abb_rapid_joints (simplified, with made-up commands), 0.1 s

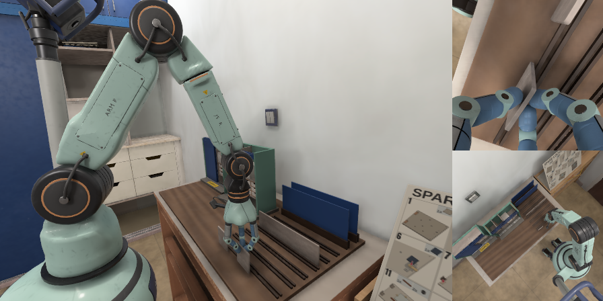R joints 14 24 132 3 20 -14, 348 -90 77, 0 0 -100, 100 -4 0, 7, tips 0 -14 147, 8 5 147, -10 6 147. Torso joints 319. Base. Camera 68 -535 476, 48 85 -21, 86 -50 -8
MoveAbsJ [14.3,24.0,131.5,2.8,20.3,-14.4], v10, fine, tool0;
g_MoveTo 7.2;
Set_thumb [0.0,-14.0,147.0];
Set_index [7.7,5.0,147.0];
Set_middle [-10.0,5.9,146.8];
Set_torso [318.9];
Set_base [0.0,0.0,0.0];

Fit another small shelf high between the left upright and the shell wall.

MoveAbsJ [14.3,20.8,131.5,2.5,23.5,-14.0], v150, fine, tool0;
g_MoveTo 0.0;
Set_thumb [0.0,-9.0,145.1];
Set_index [2.7,2.0,144.0];
Set_middle [-4.0,2.9,143.8];
